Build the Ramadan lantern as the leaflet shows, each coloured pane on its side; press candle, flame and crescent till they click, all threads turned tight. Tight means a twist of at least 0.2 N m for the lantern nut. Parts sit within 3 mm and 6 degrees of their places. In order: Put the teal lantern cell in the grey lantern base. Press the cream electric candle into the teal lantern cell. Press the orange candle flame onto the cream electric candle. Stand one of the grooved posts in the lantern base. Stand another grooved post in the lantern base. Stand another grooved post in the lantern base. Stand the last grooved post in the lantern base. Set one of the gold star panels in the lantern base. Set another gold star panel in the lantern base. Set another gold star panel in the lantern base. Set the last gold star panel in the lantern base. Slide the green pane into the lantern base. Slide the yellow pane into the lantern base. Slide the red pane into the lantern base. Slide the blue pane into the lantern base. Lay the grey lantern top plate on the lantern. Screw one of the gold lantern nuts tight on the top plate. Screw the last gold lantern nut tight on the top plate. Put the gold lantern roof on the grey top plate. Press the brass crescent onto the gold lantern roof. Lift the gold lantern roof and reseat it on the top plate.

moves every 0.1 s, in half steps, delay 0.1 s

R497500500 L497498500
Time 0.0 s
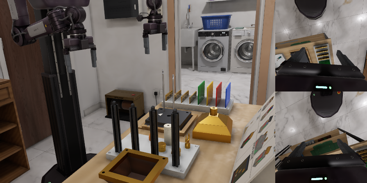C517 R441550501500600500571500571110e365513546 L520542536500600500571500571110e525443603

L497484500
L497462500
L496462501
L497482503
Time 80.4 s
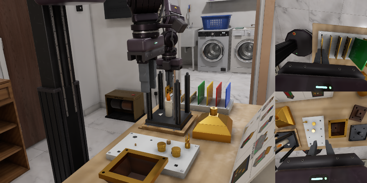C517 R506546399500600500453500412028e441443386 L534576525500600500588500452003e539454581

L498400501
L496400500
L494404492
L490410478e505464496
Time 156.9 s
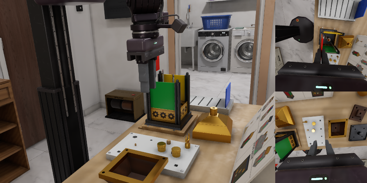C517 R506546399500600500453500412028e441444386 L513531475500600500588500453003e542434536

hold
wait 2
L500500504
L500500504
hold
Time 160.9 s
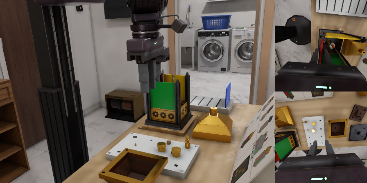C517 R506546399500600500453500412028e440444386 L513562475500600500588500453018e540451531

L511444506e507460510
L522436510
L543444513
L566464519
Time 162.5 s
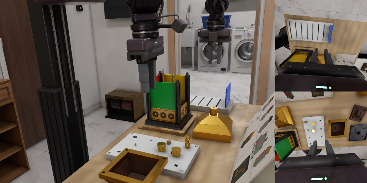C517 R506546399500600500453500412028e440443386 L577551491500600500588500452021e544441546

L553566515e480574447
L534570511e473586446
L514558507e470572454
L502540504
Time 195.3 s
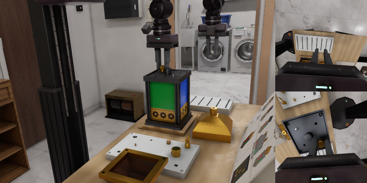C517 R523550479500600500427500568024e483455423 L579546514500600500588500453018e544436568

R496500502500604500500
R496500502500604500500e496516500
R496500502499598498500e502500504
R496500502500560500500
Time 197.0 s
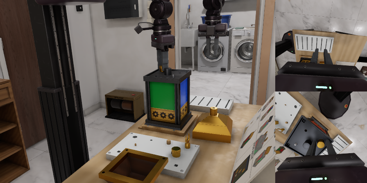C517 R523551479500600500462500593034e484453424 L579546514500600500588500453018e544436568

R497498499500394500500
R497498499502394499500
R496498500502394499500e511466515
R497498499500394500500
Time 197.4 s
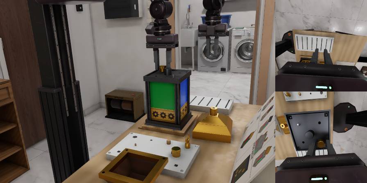C517 R523551480500600500407500536034e486446426 L579546514500600500588500453018e544436567

R497498499500394500500
R497498499500394500500e509464524
R497498499499394498500
R497498499500394500500
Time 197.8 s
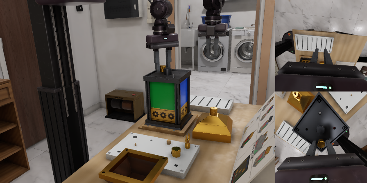C517 R523551480500600500410500457034e488437430 L579546514500600500588500453018e544436568

R497498499500394500500e503484512
R497498499502394499500e501498502
R497500497500394500500e501500502
R497500497500394500500e501502502
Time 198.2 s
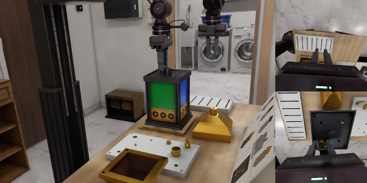C517 R523550480500600500469500405034e488433433 L579546514500600500588500453018e544436567

R496498500500394500500e501502502
R498498501500394500500e502496505
R498498501500394500500e501494508
R497498499500394500500e500500500
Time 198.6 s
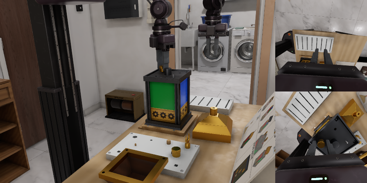C517 R523550480500600500556500417034e489431434 L579546514500600500588500453018e544436567

R495498498500394500500e500504500
R497498499500394500500e502502504
R497500499500394500500e502502504
R497498499500394500500e501502502
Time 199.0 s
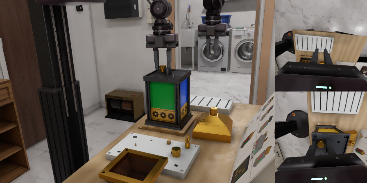C517 R523550480500600500597500474034e489431434 L579546514500600500588500453018e544436568

R496498500500394500500e500504500
R496498500500394500500e501500502
R497498499500402500500
R497498499500440500500
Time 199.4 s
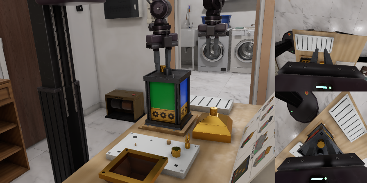C517 R523550480500600500586500551034e489431434 L579546514500600500588500453018e544436568

R497498499500478500500
hold
R497500499500502500466
hold
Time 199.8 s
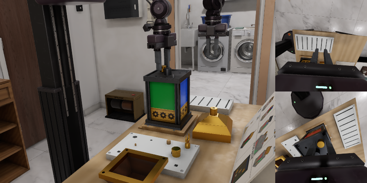C517 R523550480500600500575500566034e489429436 L579546514500600500588500453018e544436567

hold
hold
hold
hold
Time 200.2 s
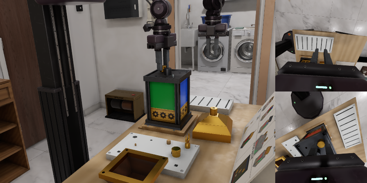C517 R523550479500600500576500566024e489429436 L578546514500600500588500453018e544436567

R498498501500506500500
R498498501502544499500
R498498501502586499500
R498498501500604500500
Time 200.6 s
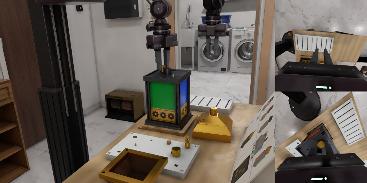C517 R523550479500600500588500547024e489430435 L579546514500600500588500453018e544436567

R498498501502606499500
R498498501502606499500
R498498501500608500500
R498498501499608498500
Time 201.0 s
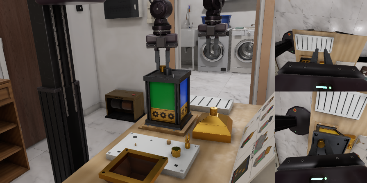C517 R523550479500600500595500468024e487438430 L579546514500600500588500453018e544436567

R498498501499606498500
R498498501499606498500
R498498501499606498500
R498498501499606498500
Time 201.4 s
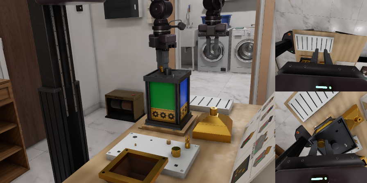C517 R522551479500600500533500406024e485449425 L579546514500600500588500453018e544436568

R498498501499606498500e493528494
R500498500499606498500
R500498500499606498500
R500498500499608498500e499510503
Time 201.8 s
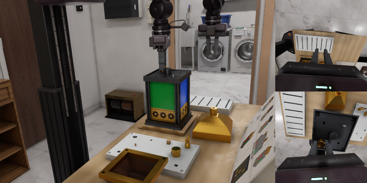C517 R522551480500600500464500407024e483453424 L579546514500600500588500453018e544436568

R500498500499608498500
R500498500499606498500e501500502
R497498499500606500500e503494503
R497498499500606500500e503494503
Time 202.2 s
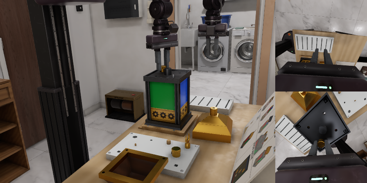C517 R523551480500600500407500463024e483456423 L578546514500600500588500453018e544436568

R497498499500606500500e501502502
R497498499500606500500e499506503
R497498499500606500500e502500505
R497498499500606500500e502502504
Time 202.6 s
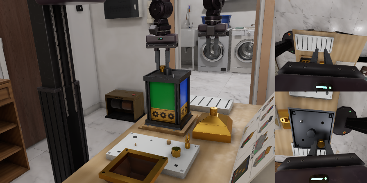C517 R523551480500600500409500541024e483456423 L579546514500600500588500453018e544436568

R497498499500606500500e501502502
R497498499500608500500e502500504
R497498499500606500500e504494505
R497498499500606500500
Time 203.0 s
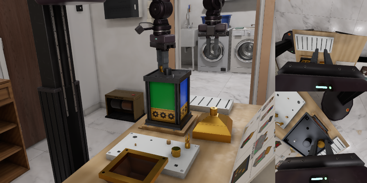C517 R523551479500600500477500597024e483455423 L579546514500600500588500453018e544436567

R497498499500598500500e496518502
R497498499500562500500
R498498501500522500500
hold
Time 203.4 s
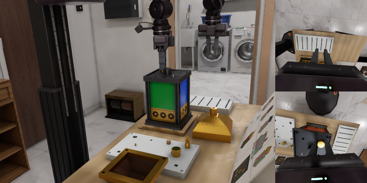C517 R523551479500600500524500597024e482458423 L579546514500600500588500453018e544436567

hold
R497498499500500500510
hold
hold
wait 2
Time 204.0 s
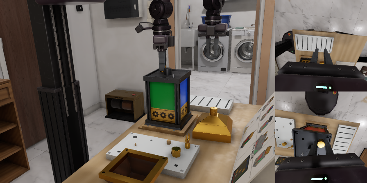C517 R523551479500600500525500597031e482458423 L579546514500600500588500453018e544436567

hold
R496498500500476500500
R496498500500432500500
R496500500500402500500e510474507
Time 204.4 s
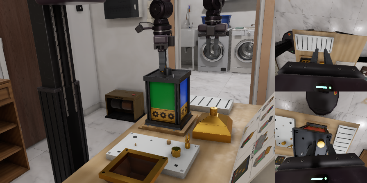C517 R523551479500600500518500598034e482457423 L579546514500600500588500453018e544436567

R496500502500394500500
R497498499500396500500e510466508
R497498499500396500500
R497498499500394500500
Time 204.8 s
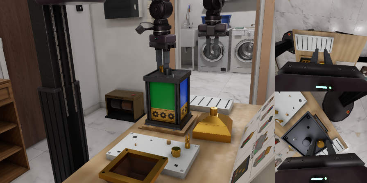C517 R523551479500600500436500577034e485449425 L579546514500600500588500453018e544436567

R497498499500394500500e512468517
R497498499500394500500
R496498500500394500500
R496498500502396499500e509464516
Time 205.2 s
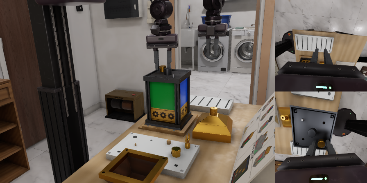C517 R523551480500600500401500516034e486444427 L579546514500600500588500453018e544437568

R497498499502394499500
R497498499500394500500
R497498499500394500500e508466527
R497498499500394500500e505476522
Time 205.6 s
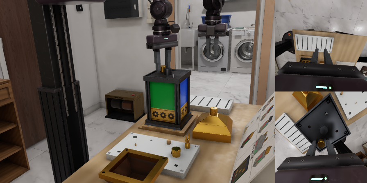C517 R523551480500600500420500440034e488436431 L578546514500600500588500453018e544436567

R497498499500396500500e502492510
R497498497500396500500e501500502
R497498497502394499500e501506502
R497500499502394499500e500506500
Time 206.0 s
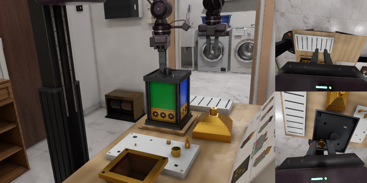C517 R523551480500600500488500401034e489432434 L579546514500600500588500453018e544436567

R497500499500394500500e501502502
R496498500499394498500e501500502
R496498502500394500500e501500502
R497498499500394500500e501500502
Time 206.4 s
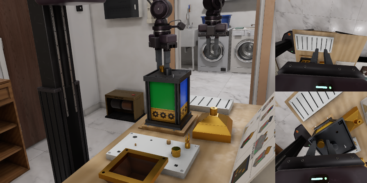C517 R523551479500600500563500422034e488432434 L579546514500600500588500453018e544436568

R497498499500394500500e501498502
R497498499500394500500e501498502
R497500499500394500500e502506504
R497498499500394500500e501502502
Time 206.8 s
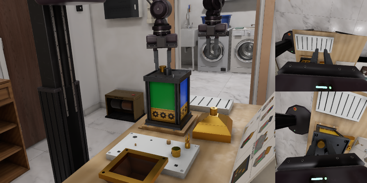C517 R523551480500600500600500492034e489432434 L579546514500600500588500453018e544436567

R496498500500394500500e501500502
R496498500500418500500
R496500500500462500500
hold
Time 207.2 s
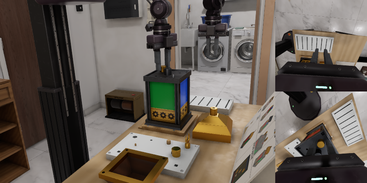C517 R523551480500600500579500561034e489431435 L579546514500600500588500453018e544436567

R497498499500500500500
R497498497500500500466
hold
hold
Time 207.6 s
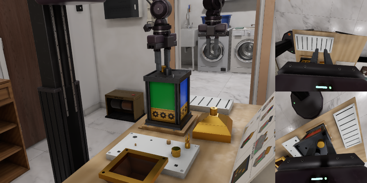C517 R523551480500600500576500565034e489430435 L579546514500600500588500453018e544436567

hold
hold
hold
R498498501500524500500
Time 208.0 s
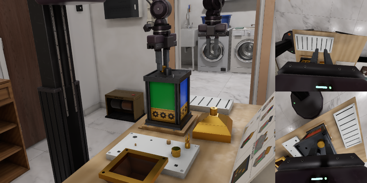C517 R523551479500600500576500564024e489430435 L579546514500600500588500453018e544436567

R498498501500566500500
R498498501502596499500
R498498501502606499500
R498498501500606500500
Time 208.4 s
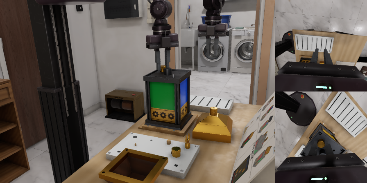C517 R523551479500600500599500517024e488435432 L579546514500600500588500453018e544436567

R498498501500606500500
R498498501500606500500
R498498501499606498500
R498498501499606498500
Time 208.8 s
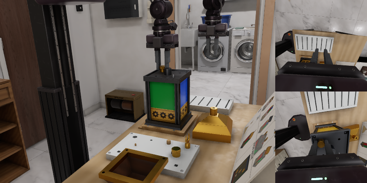C517 R523551479500600500580500440024e486443427 L579546514500600500588500453018e544436567

R498498501501606497500
R498498501501606497500
R498498501500606500500
R498500501500606500500
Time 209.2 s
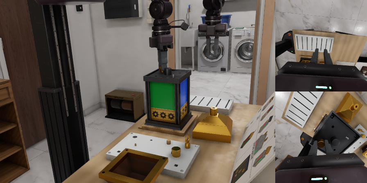C517 R523551479500600500512500401024e484451424 L579546514500600500588500453018e544436567

R498500501500606500500e495522498
R498500501500606500500e502504504
R498500501500606500500
R498500501499606498500e502500504
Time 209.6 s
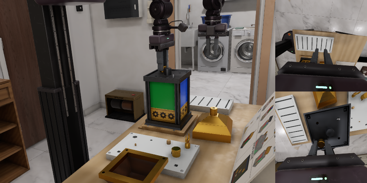C517 R523551480500600500436500423024e483455424 L578546514500600500588500453018e544436568

R498500501500606500500e504492505
R497500499500604500500e501498502
R497498499500606500500e501502502
R497498499500606500500e501504502
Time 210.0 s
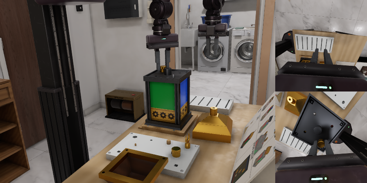C517 R523551480500600500400500492024e483455424 L578546514500600500588500453018e544436567

R497498499500606500500e501500502
R497498499500606500500e502502504
R497500499500606500500e502500504
R497500499500606500500e502502504
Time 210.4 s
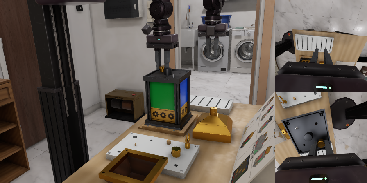C517 R523551480500600500433500574024e483456423 L578546514500600500588500453018e544436567

R497498499500606500500e501500502
R497498499500606500500e498508501
R498498501500606500500
R498498501500582500500
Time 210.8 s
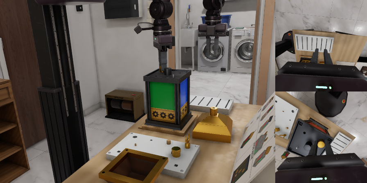C517 R523551479500600500507500600024e482458423 L579546514500600500588500453018e544436567

R498498501500540500500
hold
hold
R498498501500500500510
hold
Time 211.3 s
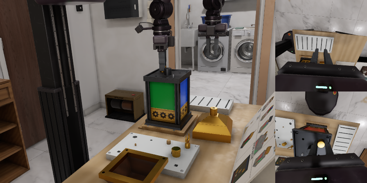C517 R523551479500600500525500597024e481460423 L578546514500600500588500453018e544436567

hold
hold
hold
hold
R495500498500492500500
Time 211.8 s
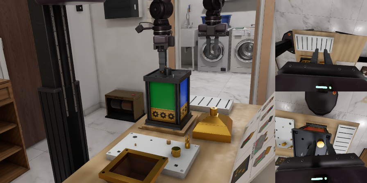C517 R523551480500600500525500597034e481460423 L579546514500600500588500453018e544436567

R495500498500454500500e509480505
R497498497500414500500
R497498499500398500500
R496498500500396500500
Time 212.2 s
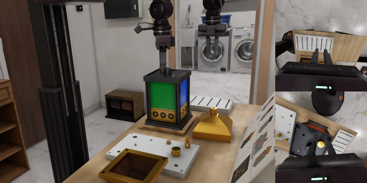C517 R523551479500600500491500600034e483456423 L579546514500600500588500453018e544436567

R496498500500394500500
R497498499500394500500e512464512
R497498499500396500500
R497498499502394499500
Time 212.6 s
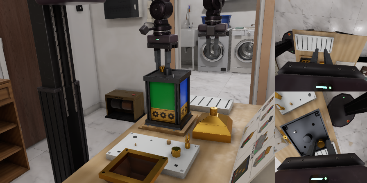C517 R523551480500600500422500563034e485450425 L579546514500600500588500453018e544436568

R496498500502394499500
R496498500500394500500e512464521
R497498499499394498500
R497498499500396500500
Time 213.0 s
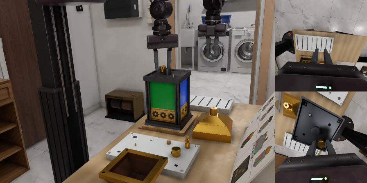C517 R523551480500600500401500487034e487442428 L579546514500600500588500453018e544436568

R497500499500396500500e508466523
R497498499502394499500
R497498499500394500500e506476517
R497498499500394500500e503490512
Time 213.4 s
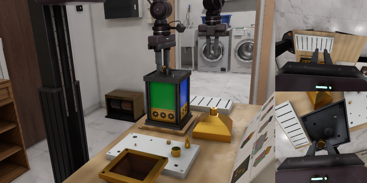C517 R523551479500600500449500414034e488433433 L579546514500600500588500453018e544436567

R497500499500396500500e501500502
R497500499500396500500e501504502
R497498499500394500500e501502502
R496498500500394500500e501502502
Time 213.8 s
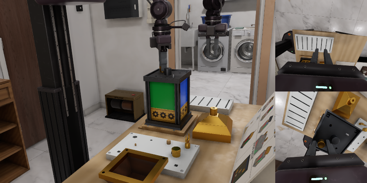C517 R523551480500600500517500401034e489433434 L579546514500600500588500453018e544436567

R497498499502394499500e500500500
R497498499502394499500e500498500
R497498499500396500500e501498502
R497498499500396500500e502502504
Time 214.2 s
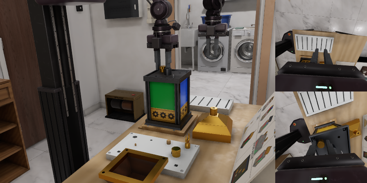C517 R523551480500600500583500444034e488432434 L579546514500600500588500453018e544436567

R497498499500394500500e501502502
R496498500500394500500e501504502
R496500500500394500500e502496510
R497500499500402500500
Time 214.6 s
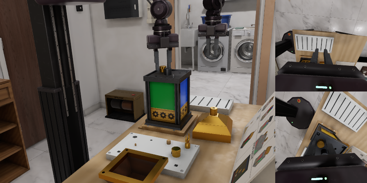C517 R523551480500600500598500521034e489432434 L579546514500600500588500453018e544436567

R497498499500440500500
R497498499500478500500
hold
R497498499500500500466
